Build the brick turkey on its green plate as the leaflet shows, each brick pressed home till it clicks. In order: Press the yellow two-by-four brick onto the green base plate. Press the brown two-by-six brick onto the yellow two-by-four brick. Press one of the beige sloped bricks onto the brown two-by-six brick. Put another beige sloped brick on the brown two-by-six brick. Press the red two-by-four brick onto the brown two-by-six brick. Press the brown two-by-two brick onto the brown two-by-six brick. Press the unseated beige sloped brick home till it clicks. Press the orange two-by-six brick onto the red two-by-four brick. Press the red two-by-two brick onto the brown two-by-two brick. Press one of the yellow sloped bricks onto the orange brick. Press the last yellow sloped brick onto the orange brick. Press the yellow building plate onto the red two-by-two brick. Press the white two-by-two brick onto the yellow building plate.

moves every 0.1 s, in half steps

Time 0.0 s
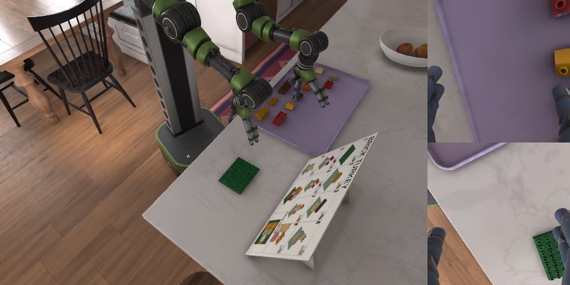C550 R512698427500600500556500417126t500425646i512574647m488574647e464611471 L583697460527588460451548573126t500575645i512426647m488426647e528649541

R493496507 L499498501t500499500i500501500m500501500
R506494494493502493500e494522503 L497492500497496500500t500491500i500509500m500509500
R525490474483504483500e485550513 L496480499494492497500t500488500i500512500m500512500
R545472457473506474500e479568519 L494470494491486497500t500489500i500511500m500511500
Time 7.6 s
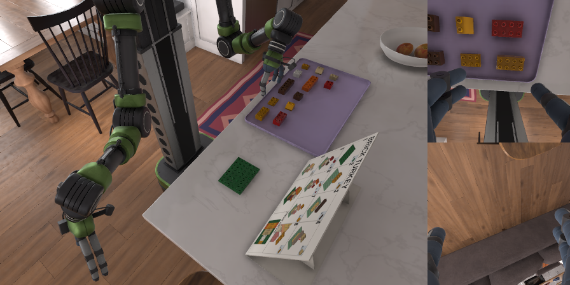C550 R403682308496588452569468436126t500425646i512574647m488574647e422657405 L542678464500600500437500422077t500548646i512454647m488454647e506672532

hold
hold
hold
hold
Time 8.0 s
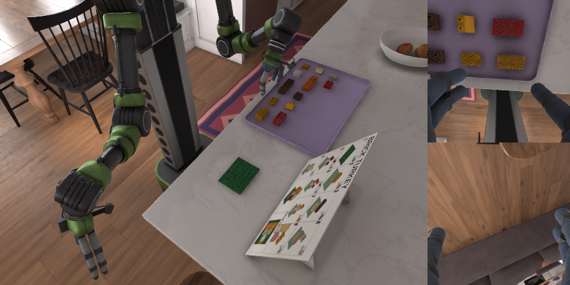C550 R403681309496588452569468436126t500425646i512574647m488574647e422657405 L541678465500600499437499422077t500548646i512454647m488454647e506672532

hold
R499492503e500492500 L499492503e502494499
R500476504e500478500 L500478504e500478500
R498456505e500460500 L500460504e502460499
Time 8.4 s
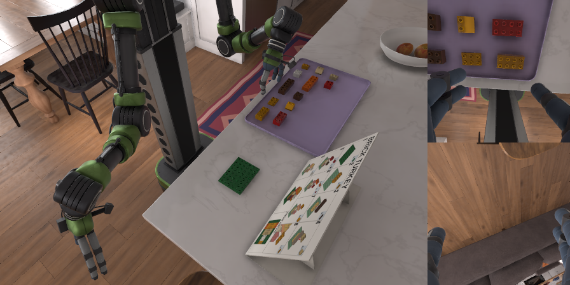C550 R403679308496588452569468436126t500425646i512574647m488574647e422656405 L542676464500600500437500422077t500548646i512454647m488454647e506671532

R500444504e501448497 L500448504e502448499
R499444503e501444497 L499446503e502446499
R499454503e500452500 L499454503e500454500
R499472503 L499472503
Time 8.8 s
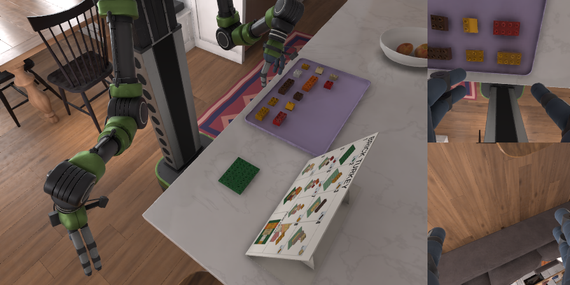C550 R403671309496588452569468436126t500425646i512574647m488574647e422647405 L542668464500600499437499422077t500548646i512454647m488454647e506662532

hold
hold
hold
hold
L493494499494500497500
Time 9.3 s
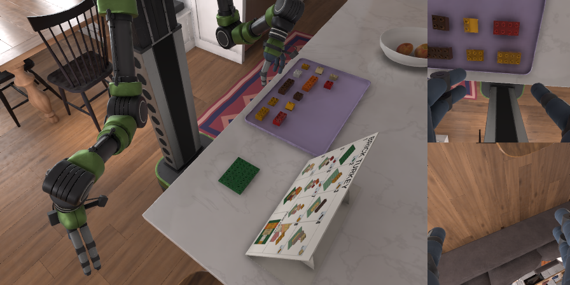C550 R403670309496588452569468436126t500425646i512574647m488574647e422646405 L542667464500600499437500422077t500548646i512454647m488454647e506661532

L485492494487500493500
L476506486
L471528480496500497500
L472564479506498503500
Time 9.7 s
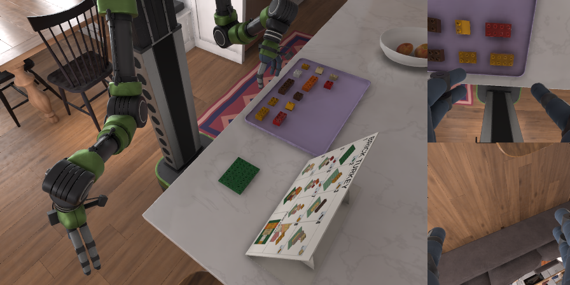C550 R403670309496588452569468436126t500425646i512574647m488574647e422646405 L538669461503600495437498422077t500548646i512454647m488454647e503661534

L480594484510498506500
L489616492509498504500
L494624497504498503500
L496618502
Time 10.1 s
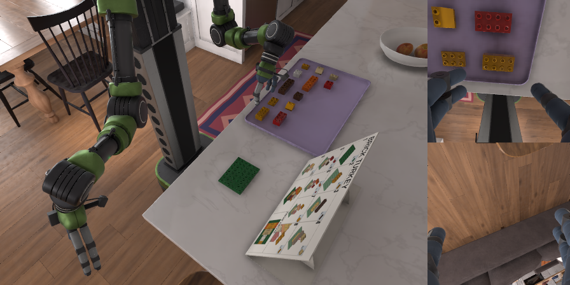C550 R403670308496588452569468436126t500425646i512574647m488574647e422646405 L536688459500600500438500421077t500548646i512454647m488454647e499662538

L497602504500498500500
L499578503
L499554503
L501530502
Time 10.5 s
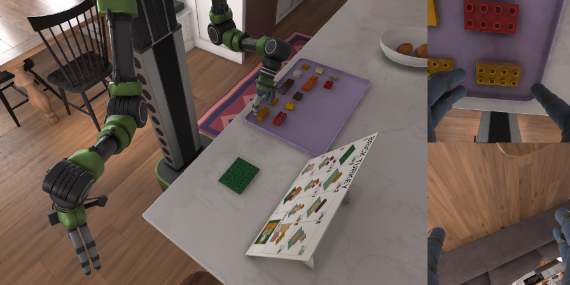C550 R403670309496588452569468436126t500425646i512574647m488574647e422646405 L535702459500600501439500421077t500548646i512454647m488454647e497662542

hold
hold
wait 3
L497498504
L498498505
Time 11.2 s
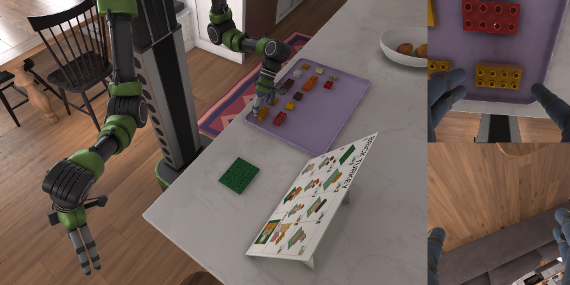C550 R403670309496588452569468436126t500425646i512574647m488574647e422646405 L536703459500600500439500421077t500548646i512454647m488454647e497662542

hold
L500498504
hold
hold
L501514502
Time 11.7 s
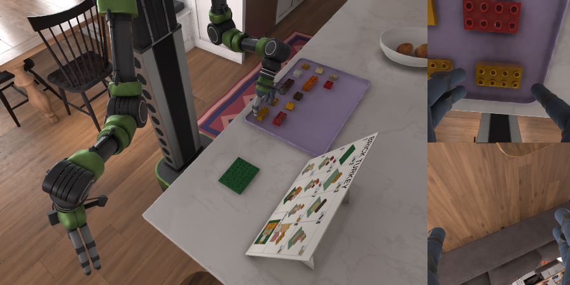C550 R403670309496588452569468436126t500425646i512574647m488574647e422646405 L535702460500600500439500421077t500548646i512454647m488454647e496662543

L501530502
L501536502
L501528502
L500516504
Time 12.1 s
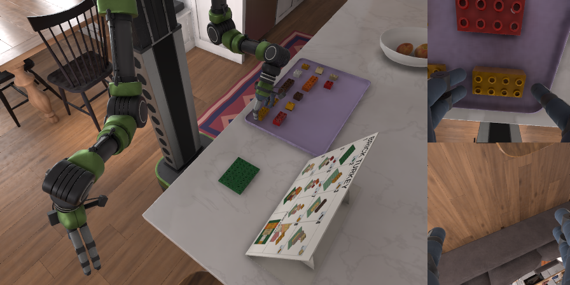C550 R403670309496588452569468436126t500425646i512574647m488574647e422646405 L536708459500600500439500421077t500548646i512454647m488454647e496662543

hold
hold
hold
Lt500496500i500504500m500504500
Lt500488500i500512500m500512500
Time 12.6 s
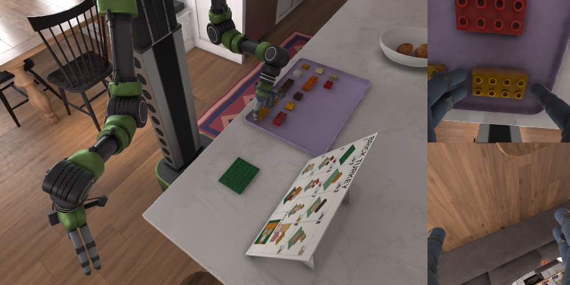C550 R403670309496588452569468436126t500425646i512574647m488574647e422646405 L536708460500600500439500421074t500546646i512455647m488455647e496662543

Lt500488500i500512500m500512500
Lt500488500i500512500m500512500
Lt500496500i500503500m500503500
Lt500484497i500511498m500511498
Lt500473493i500519496m500519496
Lt500469491i500523495m500523495
L501498502t500469490i500525494m500525494
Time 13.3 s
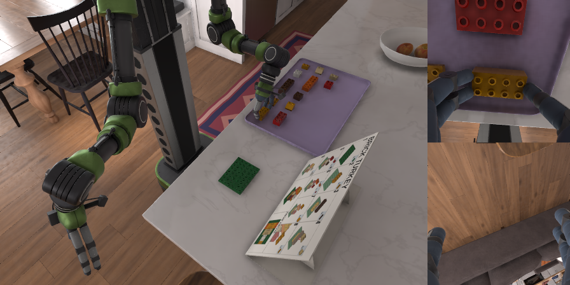C550 R403670309496588452569468436126t500425646i512574647m488574647e422646405 L536708460500600500439500421057t500537645i512463647m488463647e496662543

L501490502t500470491
L500478500
L493460488
L486448471
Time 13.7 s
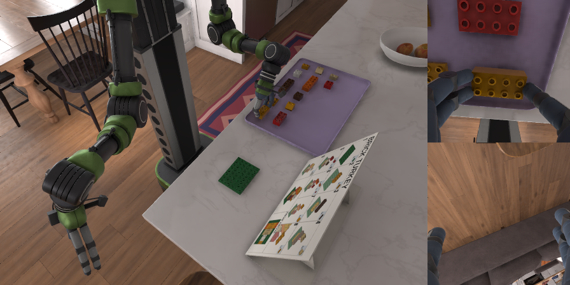C550 R403670309496588452569468436126t500425646i512574647m488574647e422646405 L535704458500600500439500421057t500537645i512463647m488463647e496662543

L475448438
L464456410
L456470392
L452480383
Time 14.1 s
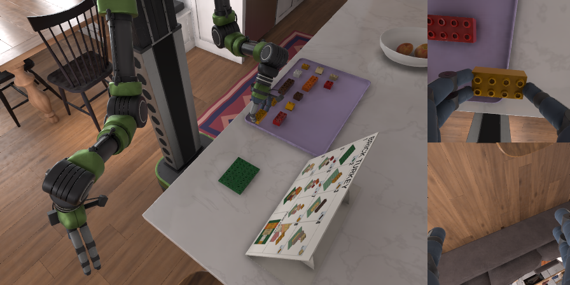C550 R403670309496588452569468436126t500425646i512574647m488574647e422646405 L529697443500600501439501421057t500537645i512463647m488463647e501662534

L451488381
L452492380
L453494382
L453494382
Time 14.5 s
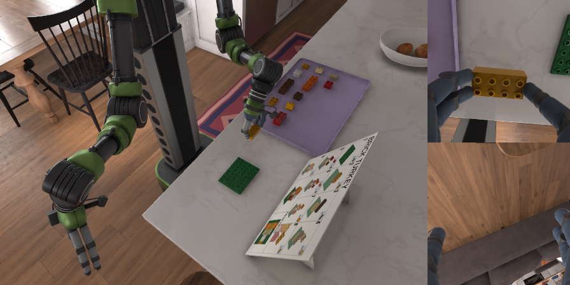C550 R403670309496588452569468436126t500425646i512574647m488574647e422646405 L521696422500600501439501421057t500537645i512463647m488463647e505658518

L452494383
L451496381
L452498380
L454502384
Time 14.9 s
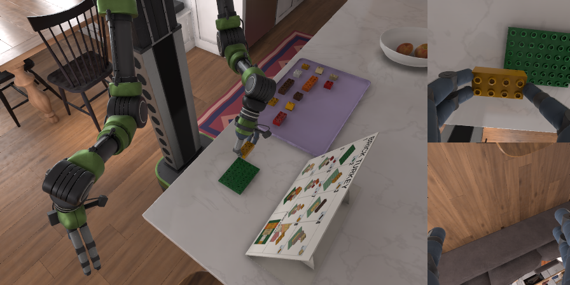C550 R403670309496588452569468436126t500425646i512574647m488574647e422646405 L513696401500600501439501421057t500537645i512463647m488463647e505651501

L458510398
L465520416
L477528446
L489530472
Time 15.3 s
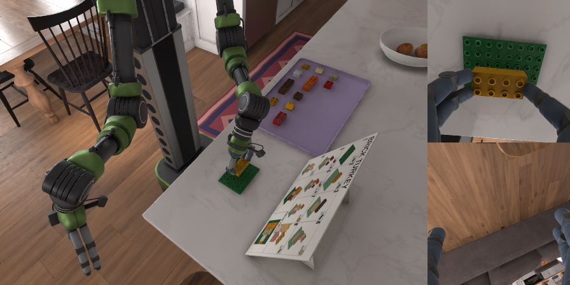C550 R403670308496588452569468436126t500425646i512574647m488574647e422646405 L507700387500600501439501421057t500537645i512463647m488463647e504642487

L496522493
hold
hold
hold
hold
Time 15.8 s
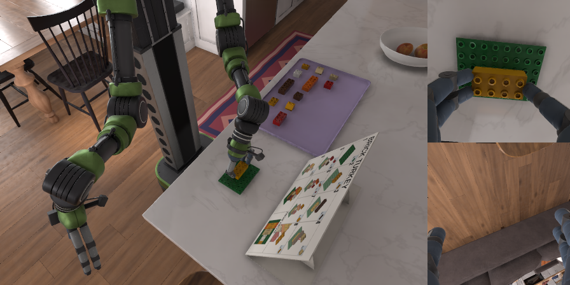C550 R403670309496588452569468436126t500425646i512574647m488574647e422646405 L507702386500600500439500421057t500537645i512463647m488463647e504641486

L499508503499502498500
L497518504501502497500
L496522505
L497516504501500497500
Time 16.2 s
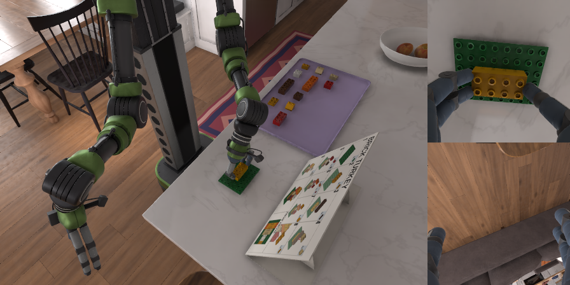C550 R403670309496588452569468436126t500425646i512574647m488574647e422646405 L507705386501600501438501421057t500537645i512463647m488463647e504641485

L499508503
hold
hold
hold
L500502504
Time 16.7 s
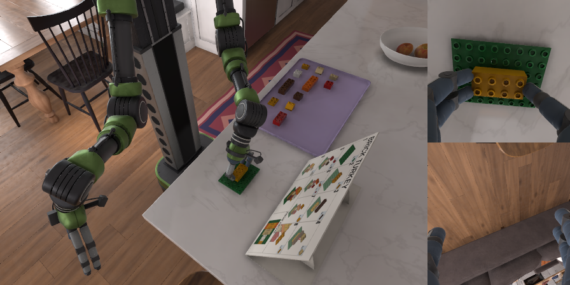C550 R403670309496588452569468436126t500425646i512574647m488574647e422646405 L507706386502600501438502421057t500537645i512463647m488463647e504641485

L500508504
L500518504
L500524504
L500528504
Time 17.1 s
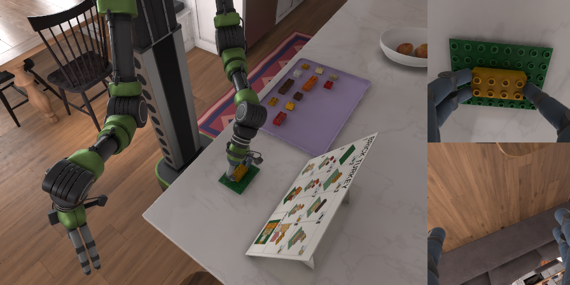C550 R403670309496588452569468436126t500425646i512574647m488574647e422646405 L507708386502600500438501421057t500536645i512462646m488462646e504641485

L500532504
L500532504
L500524504
L501512506
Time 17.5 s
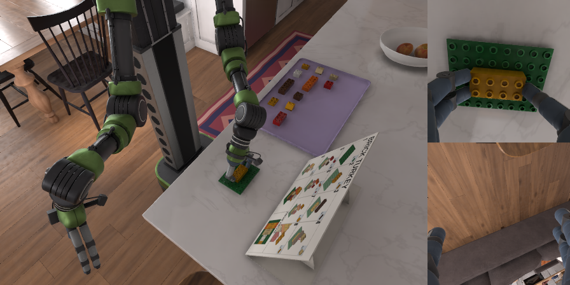C550 R403670309496588452569468436126t500425646i512574647m488574647e423645405 L507708386502600500438502421057t500535644i512461646m488461646e504640484

L501500506
L501498506
hold
hold
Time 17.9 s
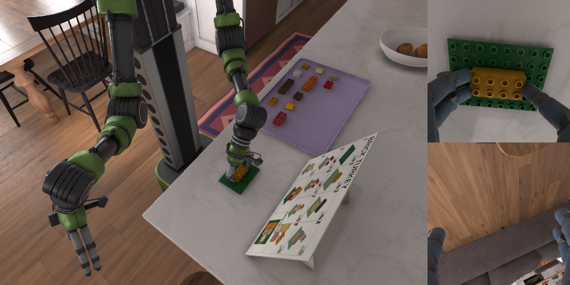C550 R403670308496588452569468436126t500425646i512574647m488574647e423646405 L507708386502600501438502421057t500535644i512461646m488461646e504641485

hold
hold
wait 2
L499498503t500478495i500520497m500520497
L499496503t500493499i500507500m500507500
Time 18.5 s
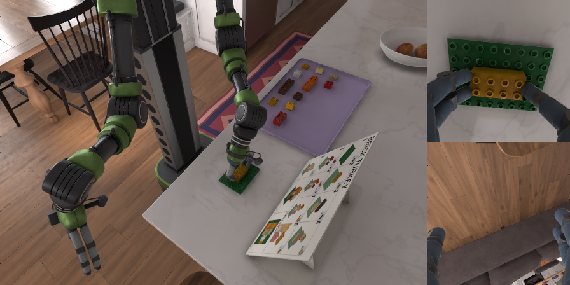C550 R403670309496588452569468436126t500425646i512574647m488574647e422646405 L507708386502600501438502421058t500536644i512461646m488461646e504641485

L499490503t500501500i500499500m500499500
L499480503t500502500i500498500m500498500
L499466503t500503500i500497500m500497500
L501454506500504500500t500503500i500496500m500496500
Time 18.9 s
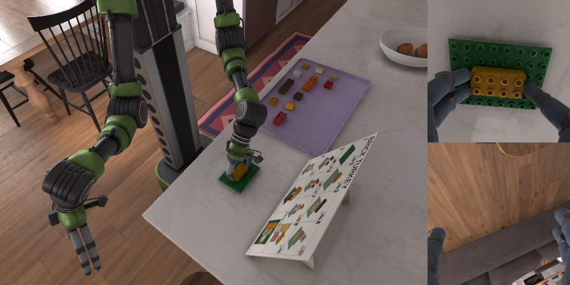C550 R403670309496588452569468436126t500425646i512574647m488574647e422646405 L507705386502600501438502421064t500539644i512458647m488458646e504641485

L509448520496518500500t500514501i500489500m500489500
L518448540490536499500t500521501i500482500m500482500
L533460569481556494500t500521501i500482500m500482500
L545470590474568489500
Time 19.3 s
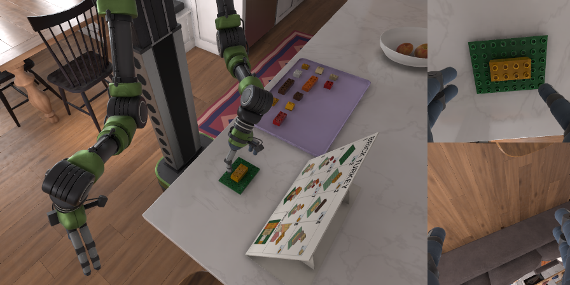C550 R403670308496588452569468436126t500425646i512574647m488574647e422646405 L510697393503600493422498437103t500560646i512440647m488440647e505645491

L550482603469574485500
L553488608469576481500
L553496608473576476500t500501500
L553498608475576471500
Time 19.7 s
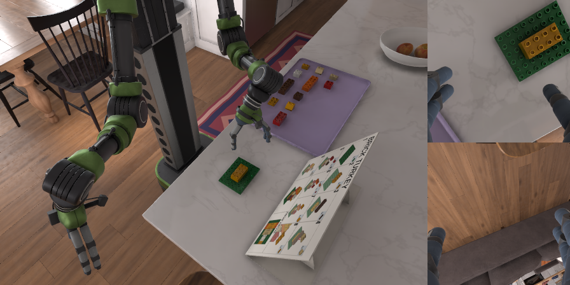C550 R403670309496588452569468436126t500425646i512574647m488574647e422646405 L520695410507596473403501477109t500564646i512437647m488438647e506655509

L553500608478574464500
L553502608480574459500
L554502607481570453500
L554502607484568450500
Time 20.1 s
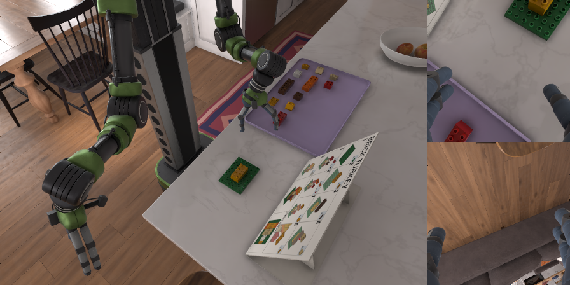C550 R403670309496588452569468436126t500425646i512574647m488574647e422646405 L529695428514588456405525518109t500564646i512437647m488437647e504660525

L551502605485562444500
L550502603487560439500
L550502603494556435500
L550500603503556435500
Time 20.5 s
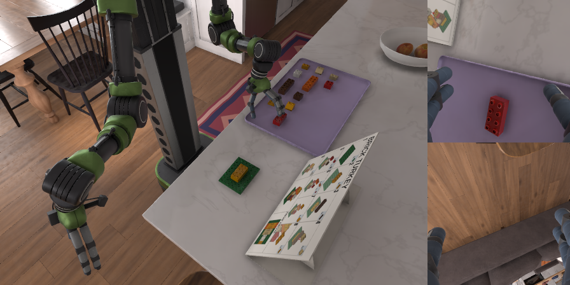C550 R403670309496588452569468436126t500425646i512574647m488574647e422646405 L538695445526578442431556545109t500564646i512437647m488437647e497662541

L551500602514554435500
L551500602527552437500
L553500601536550441500
L553498601546550447500
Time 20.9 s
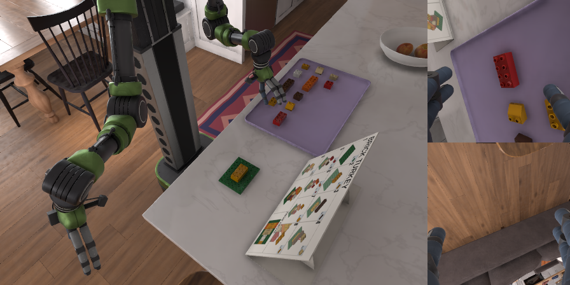C550 R403670309496588452569468436126t500425646i512574647m488574647e422646405 L547695462535575444472565570109t500564646i512437647m488437647e490662552

L554498598552550453500
L553498596557550459500
L554498594561552469500
L553498592564554479500
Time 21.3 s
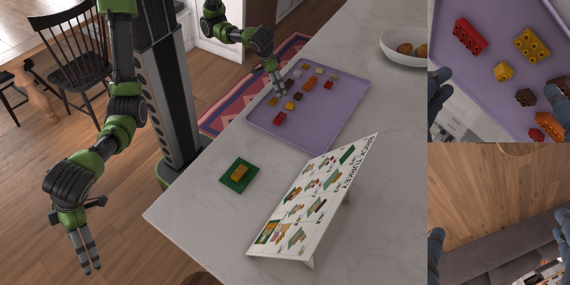C550 R403670309496588452569468436126t500425646i512574647m488574647e422646405 L556694478537583459510541591109t500564646i512437647m488437647e488661556

L551500588563554495500
L549504580564554508500
L546508571561552524500
L542512564557550533500
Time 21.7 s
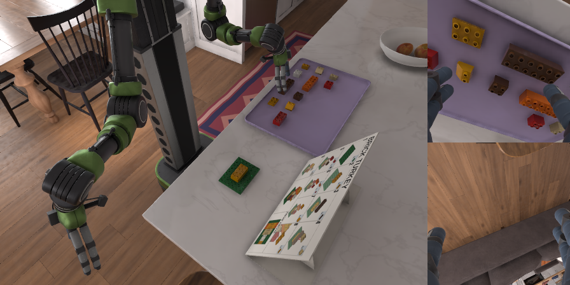C550 R403670309496588452569468436126t500425646i512574647m488574647e422646405 L563695492521596482539509592109t500564646i512437647m488437647e490662551

L538520557547546536500
L531530549534544534500
L522536536521534522500
L510536522511524512500
